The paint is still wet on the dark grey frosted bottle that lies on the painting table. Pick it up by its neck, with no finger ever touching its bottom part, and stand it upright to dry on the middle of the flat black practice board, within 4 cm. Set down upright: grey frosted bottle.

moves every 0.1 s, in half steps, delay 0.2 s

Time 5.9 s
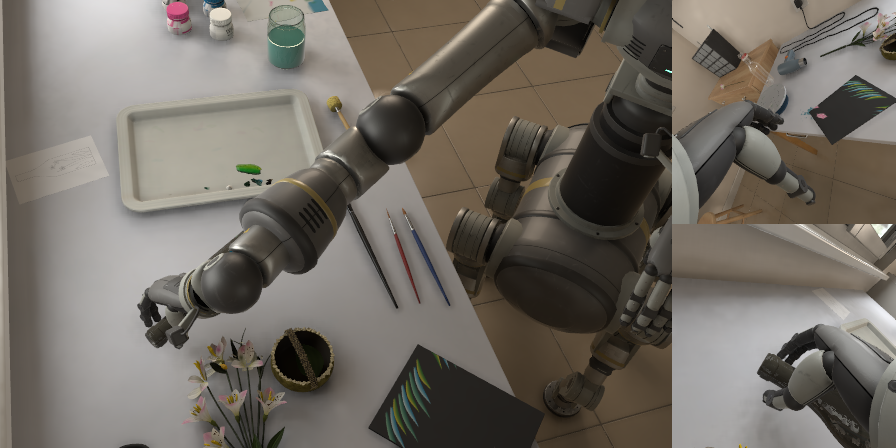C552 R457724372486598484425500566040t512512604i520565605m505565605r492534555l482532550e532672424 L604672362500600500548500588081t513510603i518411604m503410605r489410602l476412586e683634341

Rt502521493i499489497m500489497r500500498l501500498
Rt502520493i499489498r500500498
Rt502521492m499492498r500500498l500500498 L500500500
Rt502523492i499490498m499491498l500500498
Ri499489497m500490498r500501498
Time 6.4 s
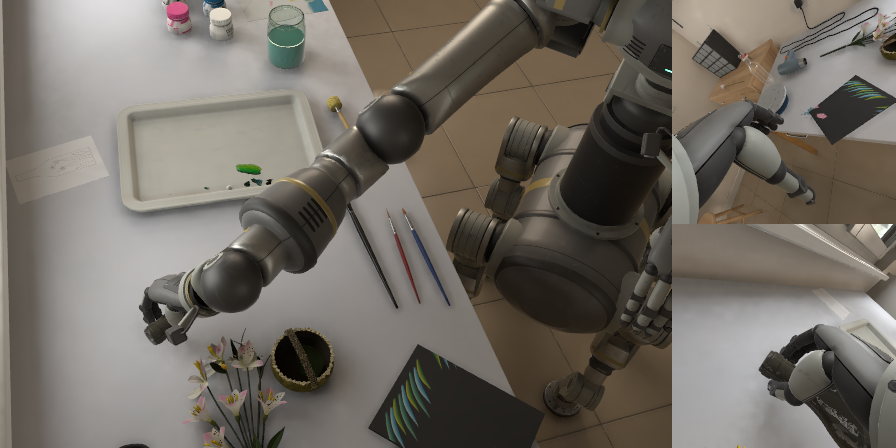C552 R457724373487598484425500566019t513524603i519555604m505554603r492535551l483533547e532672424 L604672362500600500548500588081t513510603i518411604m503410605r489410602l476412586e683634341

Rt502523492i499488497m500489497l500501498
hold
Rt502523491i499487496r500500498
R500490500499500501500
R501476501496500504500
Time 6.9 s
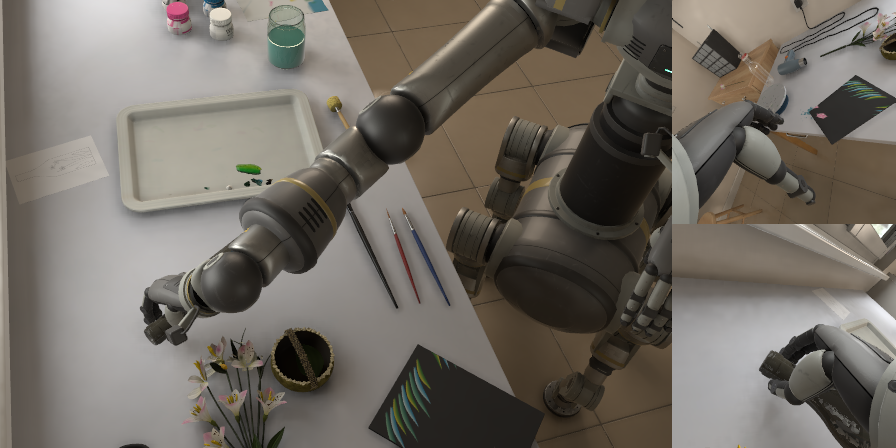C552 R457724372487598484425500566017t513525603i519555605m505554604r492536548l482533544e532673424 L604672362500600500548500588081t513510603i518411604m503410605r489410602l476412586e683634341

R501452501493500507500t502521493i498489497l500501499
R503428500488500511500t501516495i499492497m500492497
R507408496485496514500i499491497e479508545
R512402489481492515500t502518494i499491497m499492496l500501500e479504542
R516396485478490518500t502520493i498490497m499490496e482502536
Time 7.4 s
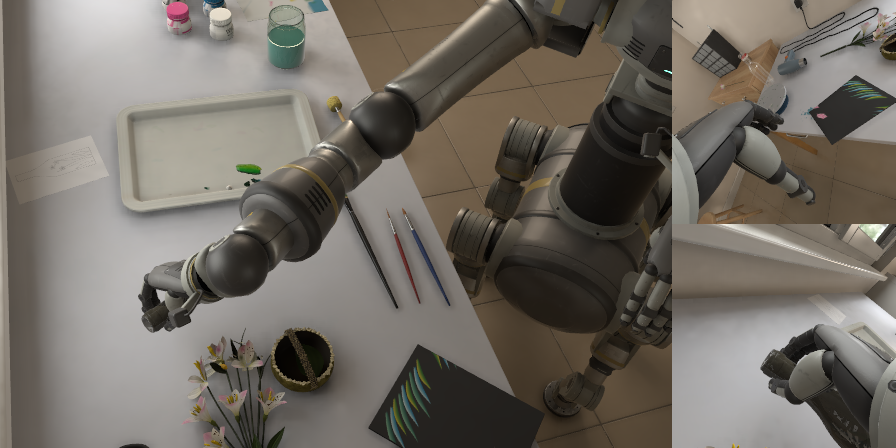C552 R457714372481596479425500566015t513526603i520553605m505553604r492536547l482534543e530677431 L604671362500600500548500588081t513510603i518411604m503410605r489410602l476412586e683634341

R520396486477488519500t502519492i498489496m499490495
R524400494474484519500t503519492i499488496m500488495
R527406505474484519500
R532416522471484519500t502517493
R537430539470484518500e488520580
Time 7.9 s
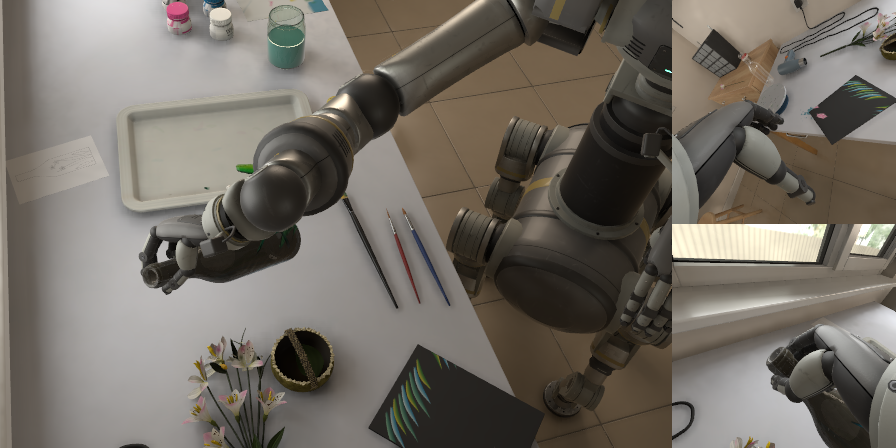C552 R462686369470585457418500558007t513531602i519551604m505550604r492536547l482535543e525678442 L604672362500600500548500588081t513510603i518411604m503410605r489410602l476412586e683634341

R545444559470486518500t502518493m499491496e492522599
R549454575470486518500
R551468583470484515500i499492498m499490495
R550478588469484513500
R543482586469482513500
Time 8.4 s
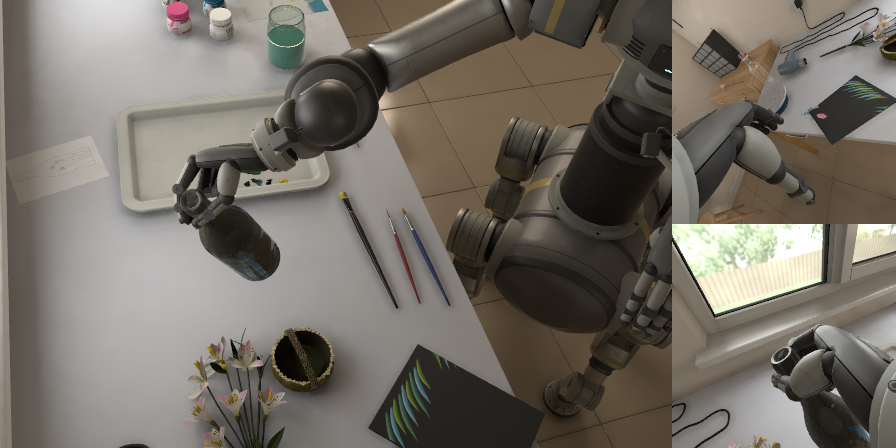C552 R472667381465563431411500546002t513533602i519548603m506548603r492536547l482535543e523684466 L604671362500600500548500588081t513510603i518411604m503410605r489410602l476412586e683634341

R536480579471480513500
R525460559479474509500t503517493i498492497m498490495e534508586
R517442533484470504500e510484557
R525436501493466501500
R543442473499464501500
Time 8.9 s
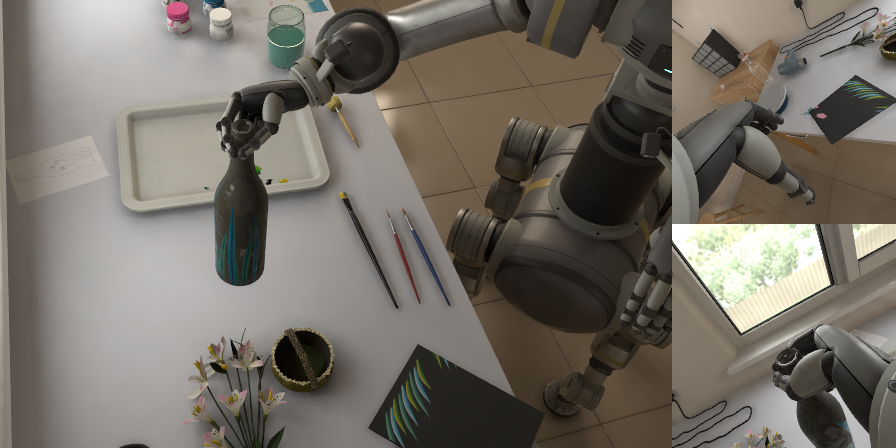C552 R483660402475538411404500527000t512535601i520546603m507547603r492536547l482535543e532691497 L604672362500600500548500588081t513510603i518411604m503410605r489410602l476412586e683634341

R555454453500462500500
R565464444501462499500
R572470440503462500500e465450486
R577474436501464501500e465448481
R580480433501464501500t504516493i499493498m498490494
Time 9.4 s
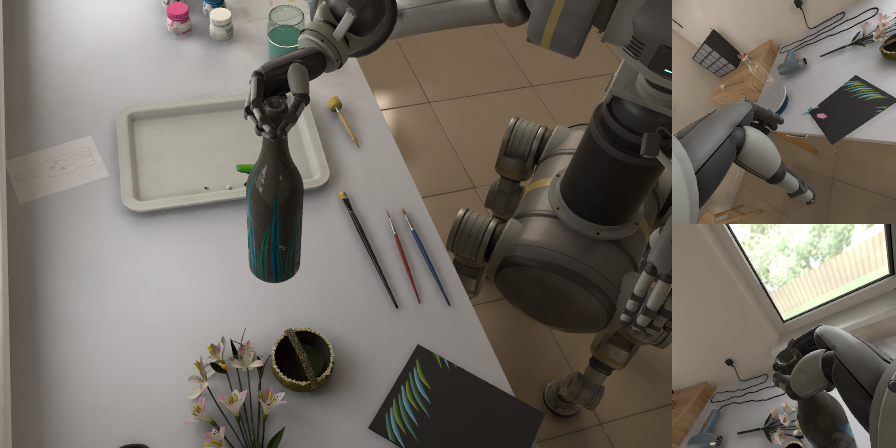C552 R497646394507535406400500493000t512534601i519546603m506546603r492536546l482535543e526680498 L604672362500600500548500588081t513510603i518411604m503410605r489410602l476412586e683634341

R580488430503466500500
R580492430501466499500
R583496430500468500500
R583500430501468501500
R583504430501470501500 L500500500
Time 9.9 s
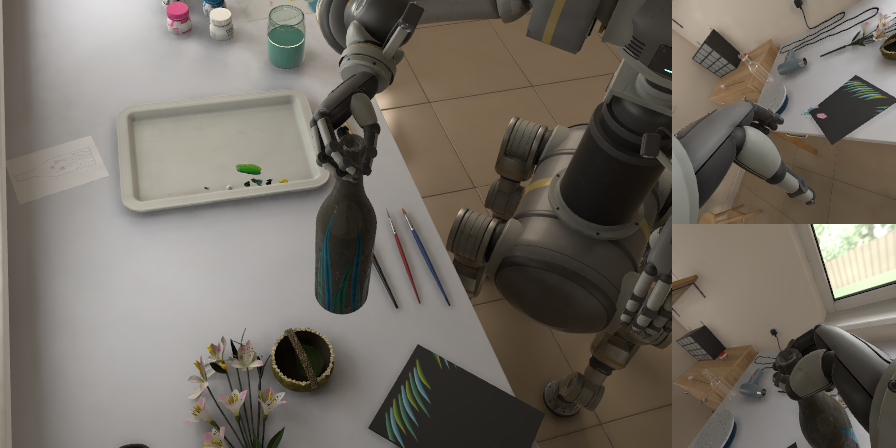C552 R518642377534537413407500464000t513534601i519547604m503546603r492536546l482535543e517670488 L604672362500600500548500588081t513510603i518411604m503410605r489410602l476412586e683634341

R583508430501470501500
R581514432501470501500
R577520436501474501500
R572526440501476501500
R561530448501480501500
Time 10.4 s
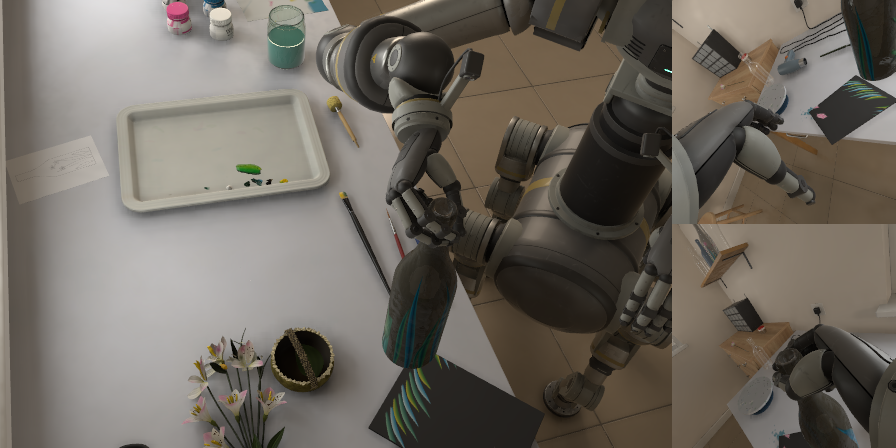C552 R544644357560538429424500436000t513534601i519547604m503546603r492536546l482535543e518676464 L604672362500600500548500588081t513510603i518411604m503410605r489410602l476412586e683634341

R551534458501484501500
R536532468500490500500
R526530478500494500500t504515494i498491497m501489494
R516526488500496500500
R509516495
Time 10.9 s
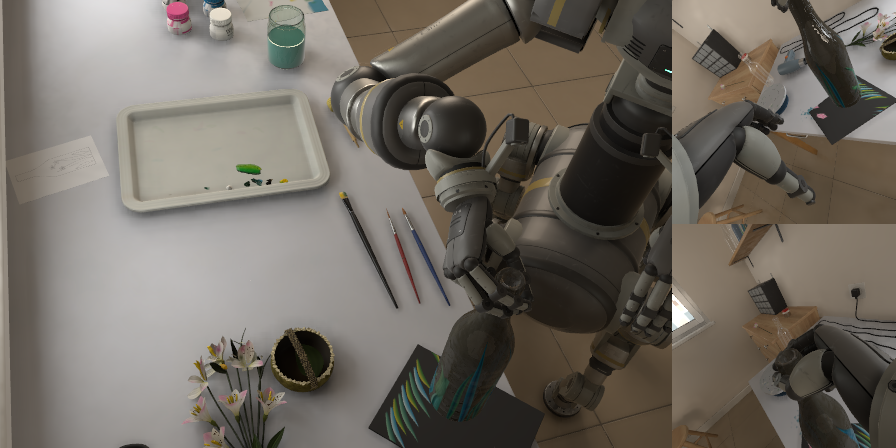C552 R560652344571539441436500423000t513534601i519547604m503546603r492536546l482535543e525682450 L604672362500600500548500588081t513510603i518411604m503410605r489410602l476412586e683634341

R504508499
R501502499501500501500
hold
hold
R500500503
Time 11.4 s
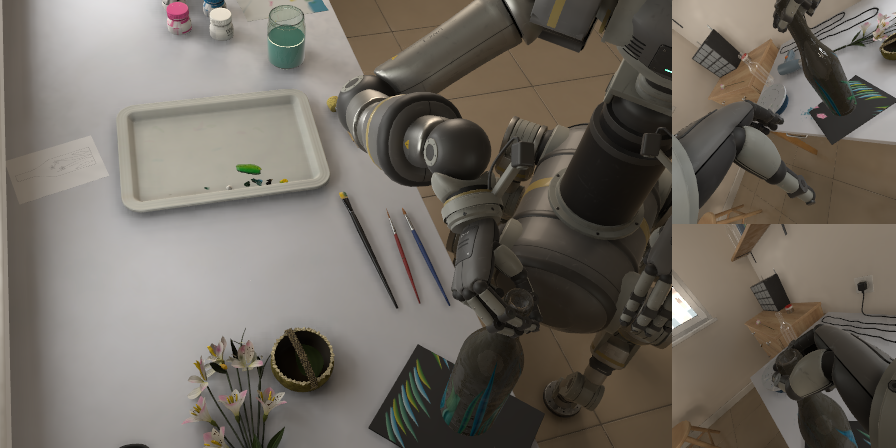C552 R563657342572539442437500422000t513534602i518546604m504545603r492536546l482535543e526685449 L604672362500600500548500588081t513510603i518411604m503410605r489410602l476412586e683634341

R501504504499500501500
R501512504497500506500
R501518504497500506500t502516494
R500518503
R500516503499500501500
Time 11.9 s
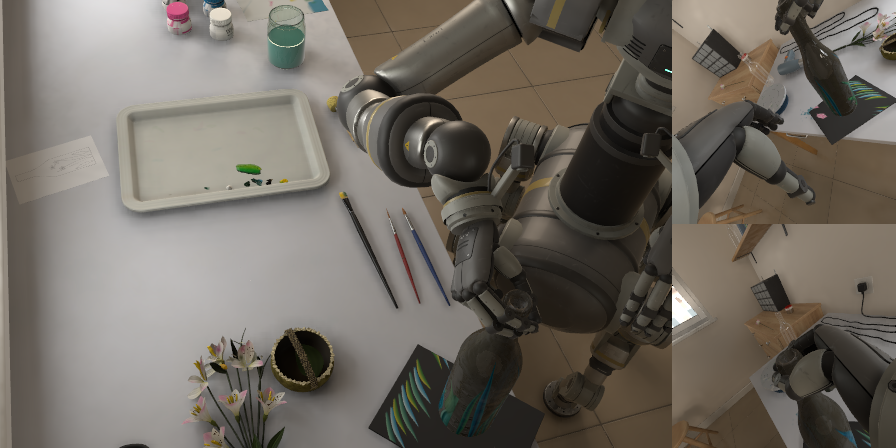C552 R563658342571540442437498422000t513534602i518546604m504545603r492536546l482535543e527686450 L604672362500600500548500588081t513510603i518411604m503410605r489410602l476412586e683634341

R499510501
R500506500
R500502500
hold
hold
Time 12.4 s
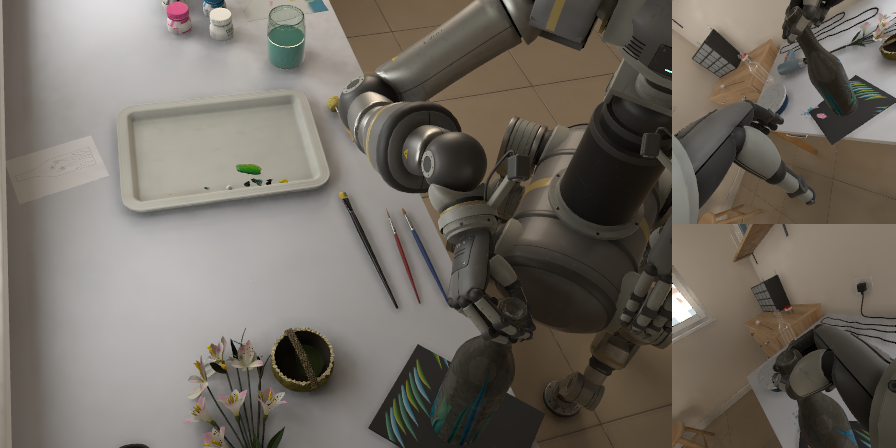C552 R563662342570540441437496422000t512534602i518546604m504545603r492536547l482535543e528688452 L604672362500600500548500588081t513510603i518411604m503410605r489410602l476412586e683634341

R500502500t502508497i500496498m500495497
Rt499500500i500499500m500499500
Rt500499500i500501500m500501500
hold
Rt500500499i500501500
Rt500499500m500501500
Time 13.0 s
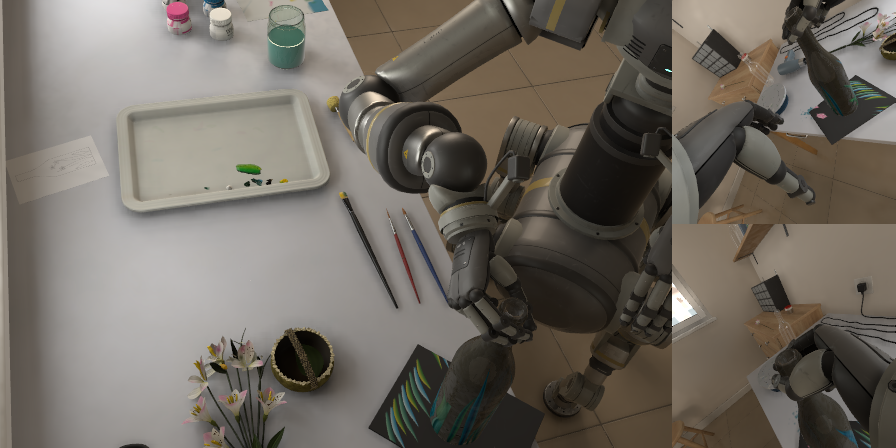C552 R563663342570540441437496422003t512531603i518548604m505546604r492536547l482535543e528688452 L604672362500600500548500588081t513510603i518411604m503410605r489410602l476412586e683634341

Rt500495500i500505500m500505499
Rt500488502i500512501m500513501r500498502l500499501
Rt500485502i501514501m500519501r500498505l500498504
Rt500487502i501511501r500499504l500499503
Rm501506501r500500503l501499505
Ri501503500r500500502
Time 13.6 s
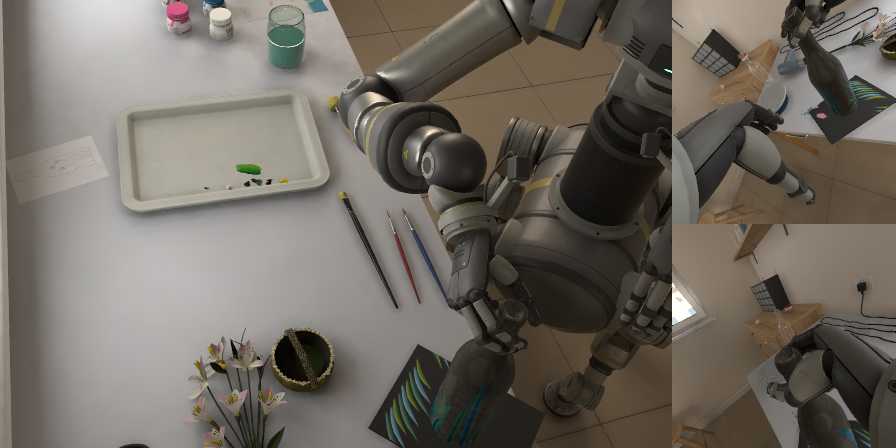C552 R563663342570540441437496422026t512521604i519559605m505560604r492534549l481534544e528688452 L604672362500600500548500588081t513510603i518411604m503410605r489410602l476412586e683634341

Rr500500503l501499503
hold
R499498501t500498500i500502500m500501500r500500502l500500501
R493498507t500495500i500506500m500505500r500500502
R484498515t500491500i500509500m500508500e487488521
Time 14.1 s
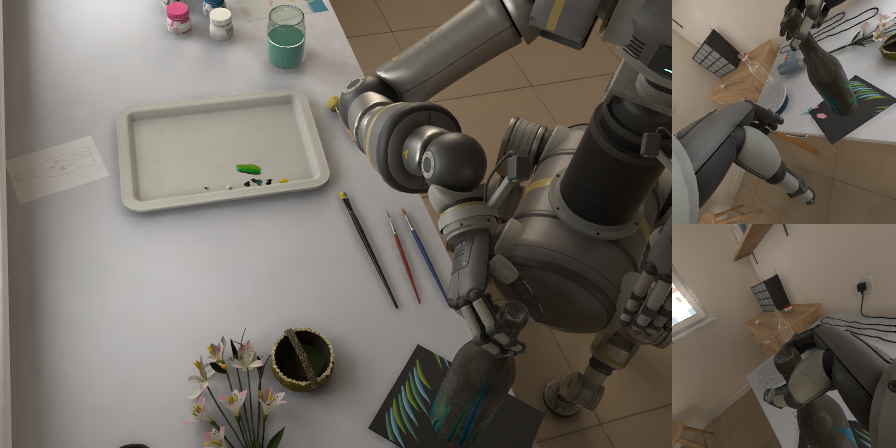C552 R563663342570540441437496422040t512513605i520565605m506566605r492534554l482533549e528688452 L604672362500600500548500588081t513510603i518411604m503410605r489410602l476412586e683634341

R474496522t500489500i500510500m500510500
R461492531t500489500i500510500m500511500
R449488540t501491500i500509500m500509500
R442482546
R439478549
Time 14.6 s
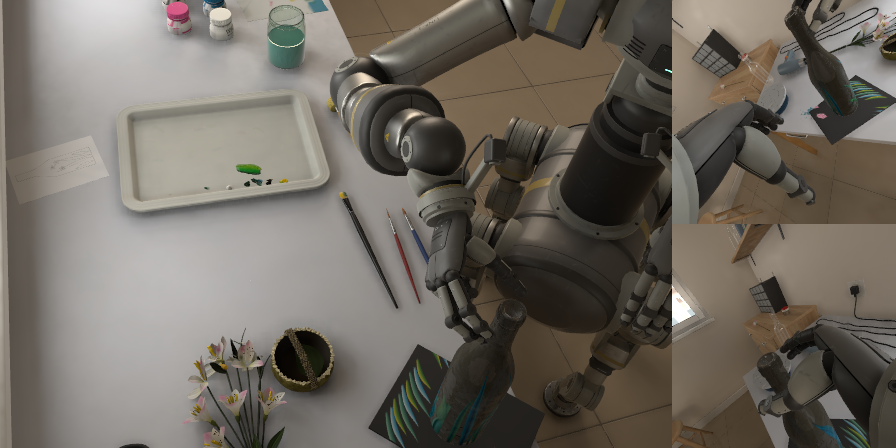C552 R556661348570540441437496422067t512499605i520579605m506579606r492534555l482533550e524685459 L604672362500600500548500588081t513510603i518411604m503410605r489410602l476412586e683634341

R441476545
R447476540
R460480530
R474488519
R487492510
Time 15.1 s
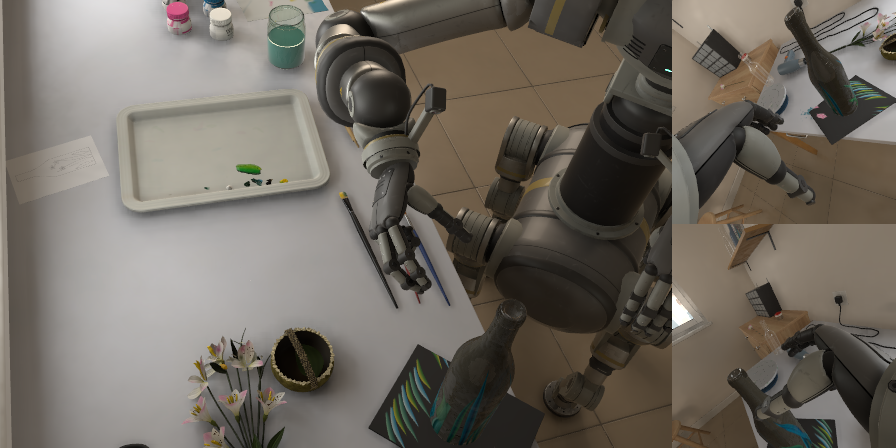C552 R540655360570540441437496422075t513496605i520583605m506582605r492534555l482533550e518675474 L604672362500600500548500588081t513510603i518411604m503410605r489410602l476412586e683634341

hold
hold
R500500500
hold
hold
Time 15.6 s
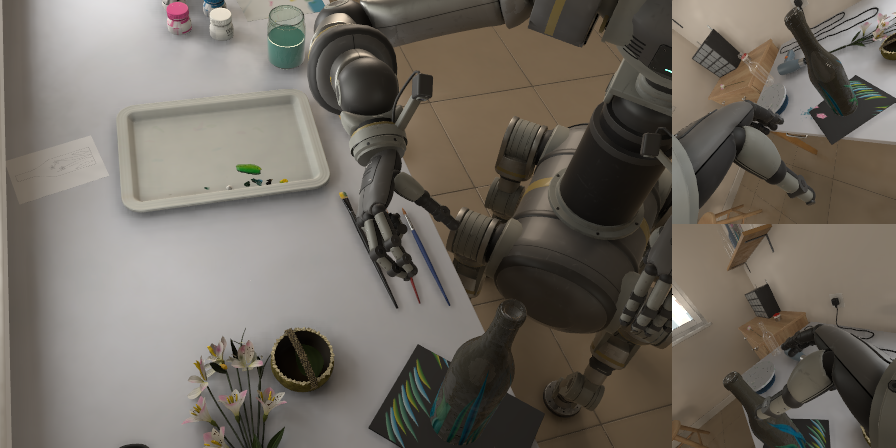C552 R537654362570540441437496422075t513496605i520583605m506582605r492534555l482533550e517673478 L604672362500600500548500588081t513510603i518411604m503410605r489410602l476412586e683634341

hold
hold
hold
hold
hold
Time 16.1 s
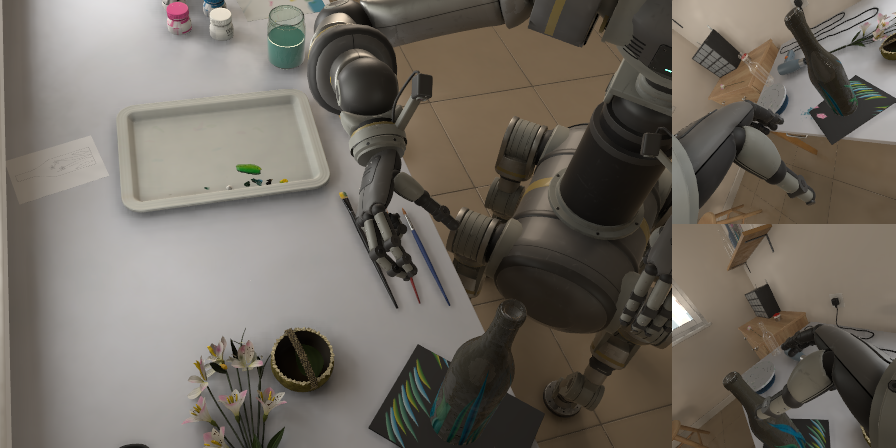C552 R537654362570540441437496422075t513496605i520583605m506582605r492534555l482533550e517673478 L604672362500600500548500588081t513510603i518411604m503410605r489410602l476412586e683634341

done
